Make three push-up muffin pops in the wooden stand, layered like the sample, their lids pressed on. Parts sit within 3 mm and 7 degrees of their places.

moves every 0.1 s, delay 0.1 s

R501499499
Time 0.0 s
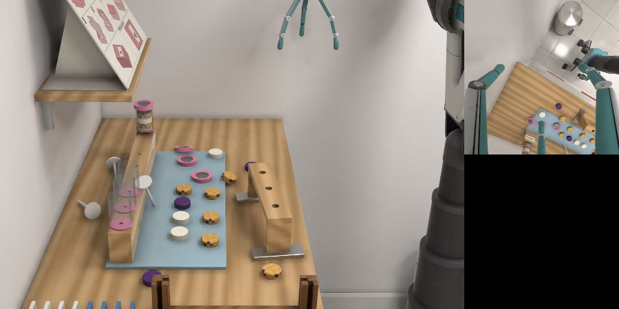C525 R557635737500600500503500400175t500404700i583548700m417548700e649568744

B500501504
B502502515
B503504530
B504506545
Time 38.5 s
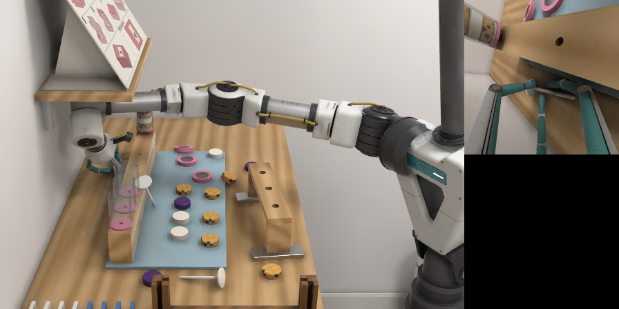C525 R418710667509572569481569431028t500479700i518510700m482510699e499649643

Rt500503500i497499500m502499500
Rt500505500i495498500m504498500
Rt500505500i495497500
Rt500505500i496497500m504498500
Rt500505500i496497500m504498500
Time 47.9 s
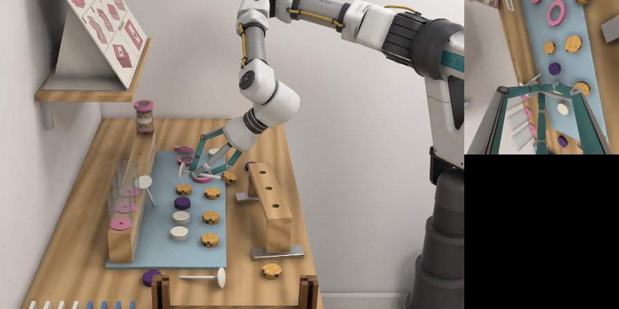C525 R478683609433572518545559433003t500493699i505503699m490506698e521587673

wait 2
R502498499
R502498498 B500500499
R502498496500499500500 B501500497
R502498494 B502500494
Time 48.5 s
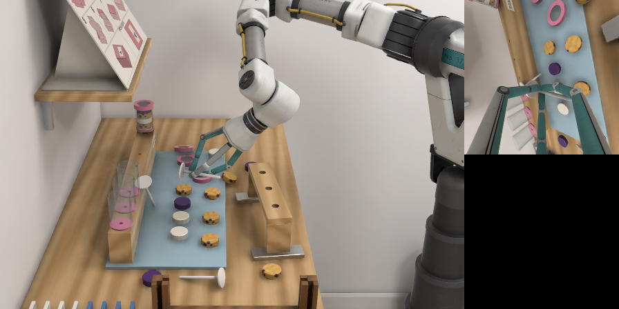C525 R478683609433572518545559432003t500493699i505503699m490506698e521586673

R502498491500498500500 B503500492
R503499489500497500500 B503501490
R504499486500497500500 B503501487
R504498484500496500500 B504501485
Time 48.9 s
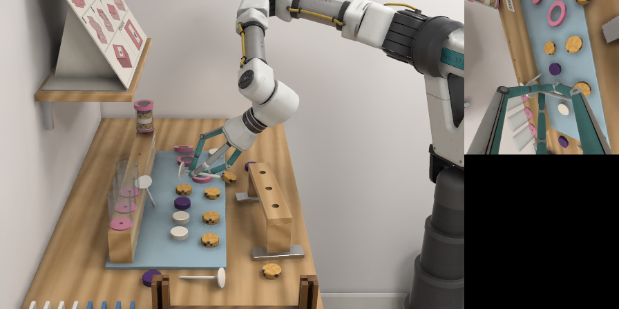C525 R477683610433572518545559432003t500493699i505503699m490506698e521586673

R504498482500496500500 B505501484
R503498480500496500500 B505501483
R504499479500495500500t500506498m509493497e495497487 B506501481
R505498477500495500500 B506500479
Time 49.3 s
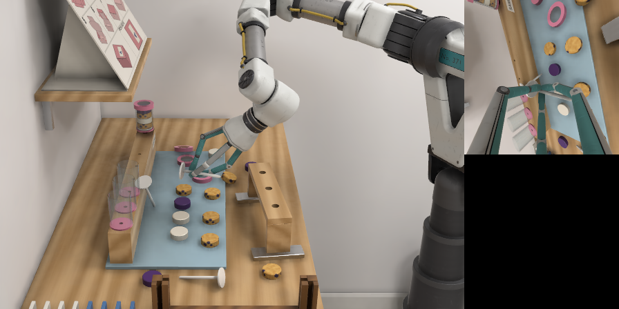C525 R478683610433572519545559432003t500493699i505503699m490506698e522586673

R505498476500494500500 B507501478
R505498475500494500500 B507501477
R505499475500494500500 B507501476
R505499473500494500500 B507501476
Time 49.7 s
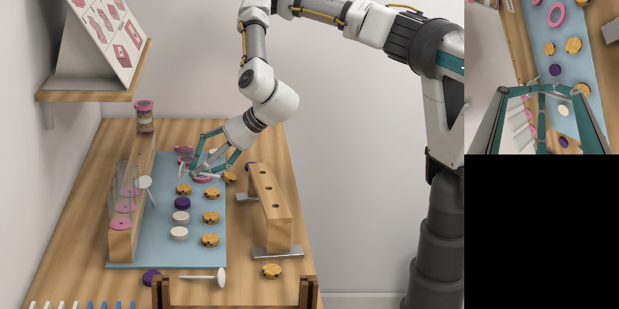C525 R478682610433572519545559432003t500493699i504503699m490506699e522584673

R505498473500494500500e492498482 B507501476
R505499472500494500500e492497483 B507501476
R505499472500494501500e492497483 B507501476
R505499473500494501500 B507501476
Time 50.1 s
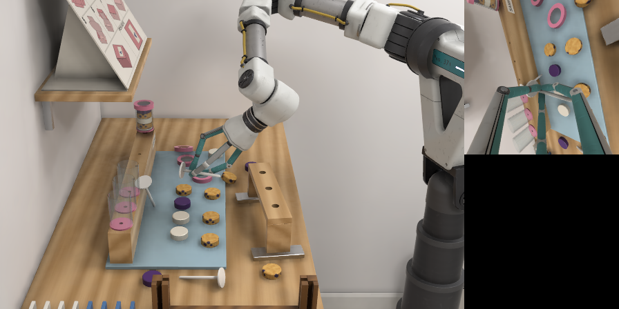C525 R478682610433572519544559432003t500493699i504503699m490506699e522584672

R505498473500494500500 B507501476
R504498474500494500500 B507501477
R504498476500494500500 B506501478
R504499477500495500500 B506501480
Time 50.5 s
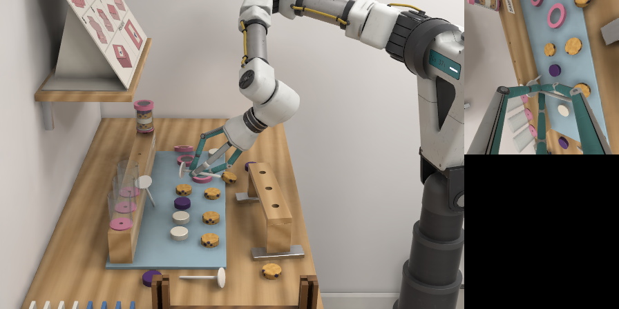C525 R478682610433572519544559432003t500493699i504503699m490506699e523583672

R505499478500495500500e494499487 B505501481
R504499479500496500500e494498487 B505501483
R503498481500496500500 B505500484
R503498484500496500500 B504500486
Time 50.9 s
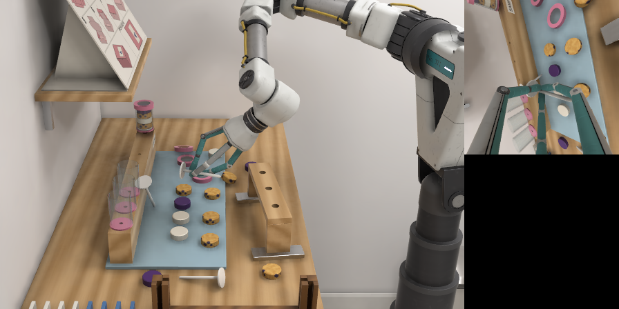C525 R478683610433572519544559432003t500493699i504503699m490506699e523583672

R503499486 B503501488
R503499489500497500500 B503501491
R503499490 B503500493
R501499492500498500500 B502500495
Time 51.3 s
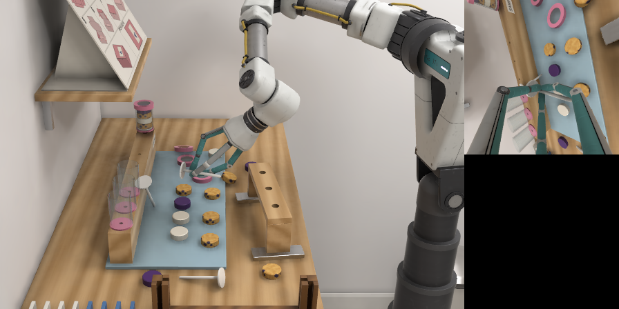C525 R478682610433572519544559432003t500493699i504503699m490506699e524583672

R502499495 B500500497
hold
hold
hold
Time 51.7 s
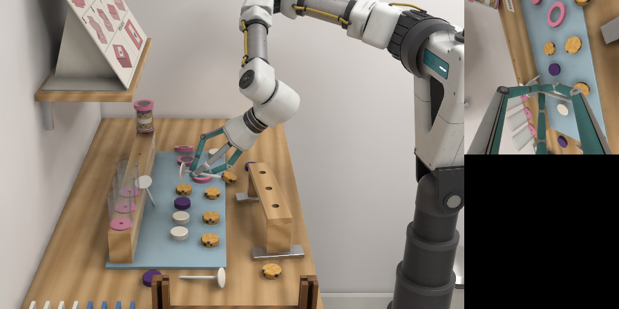C525 R478683610433572518545559433003t500493699i504503699m490506699e524583672

hold
R501498505
R500497513500502501500
R499499529500504501500
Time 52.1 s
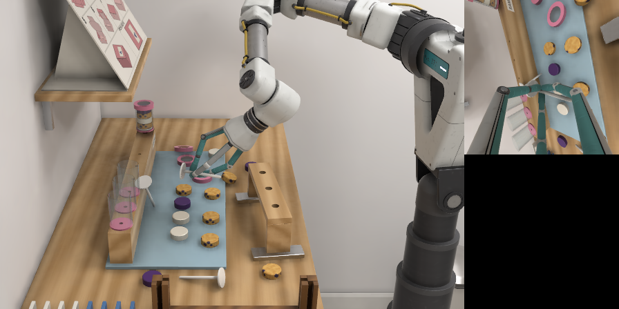C525 R478683609433572518545559433003t500493699i504503699m490506699e524583672

R497502543500506501500e522514542
R496505556501508502500
R496508563501509502500
R496510565501511503500
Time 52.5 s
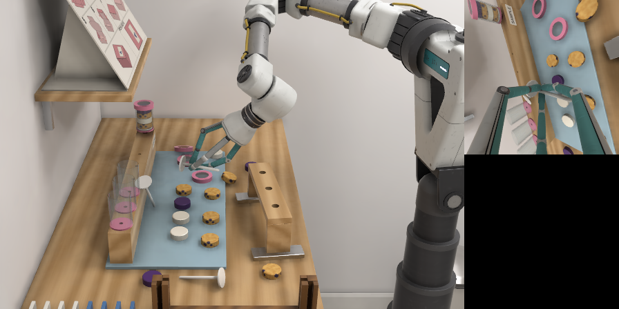C525 R477683622434571522540559430003t500493699i504503699m490506699e530586683

R495510564501512503500
R495510564501513503500e534520539
R495511565501513503500
R495512565501513503500
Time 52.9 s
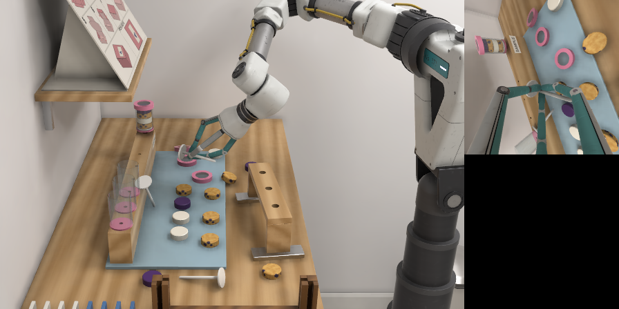C525 R475687645435569531529561426003t500493699i504503699m490506699e540592697

R495511565501513504500
R495512564501514504500e527509522
R495512565501514504500i495497498
R494512564501514503500
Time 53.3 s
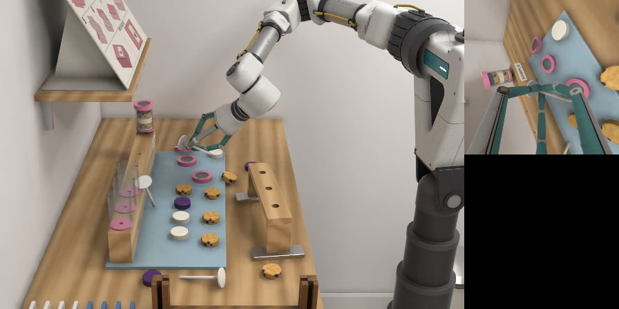C525 R473691668438567542515562423003t500493699i504503699m490506699e551597707

R495513565501513503500e527514517
R495513565501513503500i493496497m508492497e524514515
R495513565501512503500
R494513565501512503500
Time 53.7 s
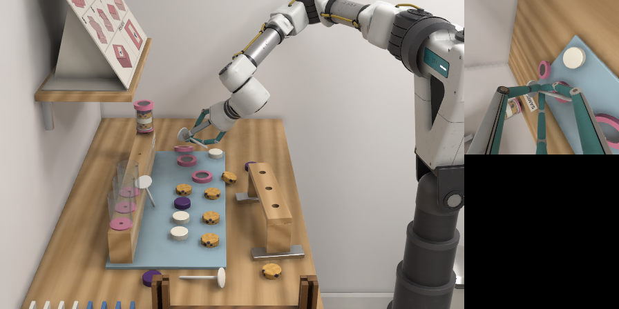C525 R471696691443564552501563422003t500493699i505502699m490506699e559600713

R494514564501511503500
R495515561501510502500
R496514556501508502500e507503504
R497512543501506502500
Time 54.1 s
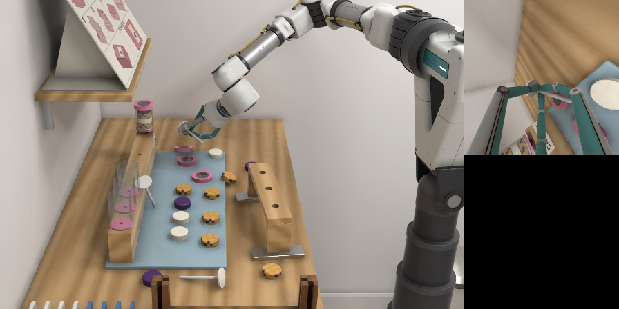C525 R469701713449562559489564424003t500493699i504502699m490505699e564603716

R498509529
R500505514500502501500
R501501505500501500500
hold
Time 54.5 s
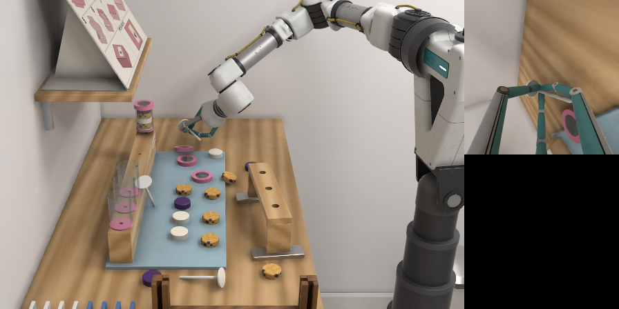C525 R468705726451561562484564425003t500493699i504502699m490505699e565604716

hold
hold
R500502498
R500505497
R500508497
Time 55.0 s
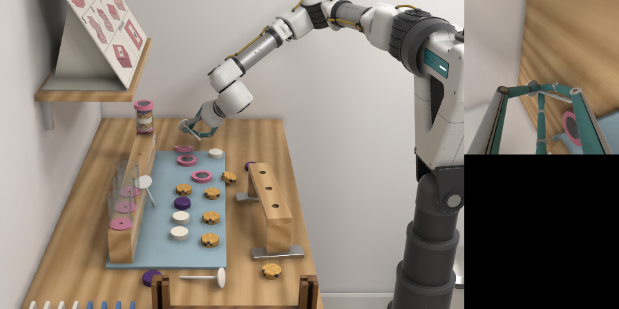C525 R469705726452561563483564425003t500493699i504502699m490505699e565604716

R500507498t500505498i495498497m507495497
Rt500502499i498499499m502498499
Rt500499500i501500500m499500500
R501499499t500499500i501501500m499500500
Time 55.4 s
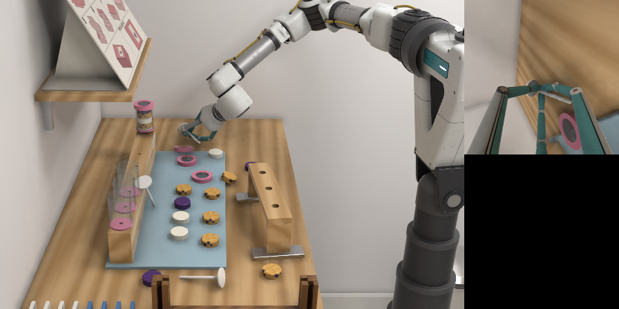C525 R468708726452561563483564425003t500492699i505502699m490506699e563605715

Rt500498500i502501500m499501500
Rt500498500i502502500m498501500
Rt500494500i506504500m495503500
Rt500493500i509505500m495503500
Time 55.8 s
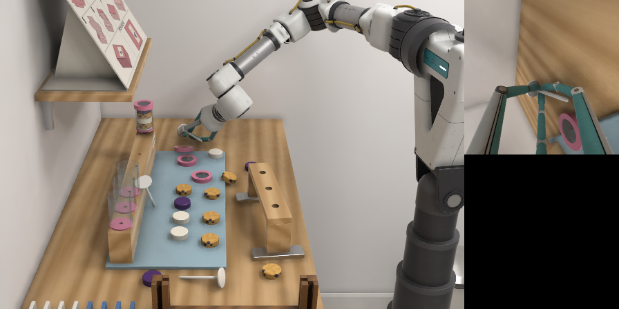C525 R468708726452561563483564425008t500490699i507503699m488507700e563605715

Rt500494500m497502500
Ri504503501m501500500
Rm501500500
hold
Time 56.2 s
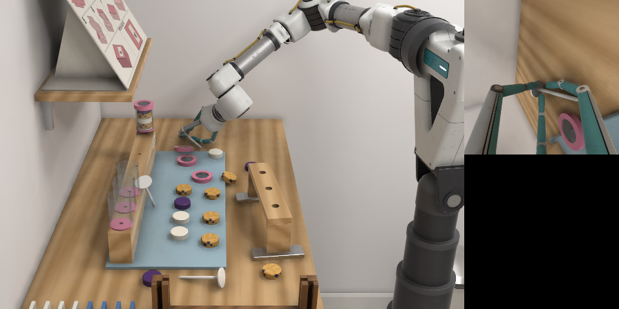C525 R468708726452561563484564425023t500483699i515509700m485509700e563605715

hold
R505493497t500494500i505503500m495503500
R509487493t500488500i510506500m490505500
R513478481499498499500t500484501i514508500m486508500
R514472468499497497500t500483500i515509500m485509500
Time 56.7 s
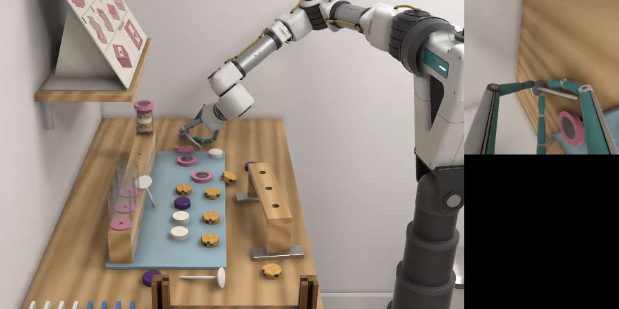C525 R469706724452561562484564425039t500474699i522513700m478513700e564605716

R511470453498496496500
R508472443498495494500e491490496
R504475436497494493500m498501500
R503476434497493492500
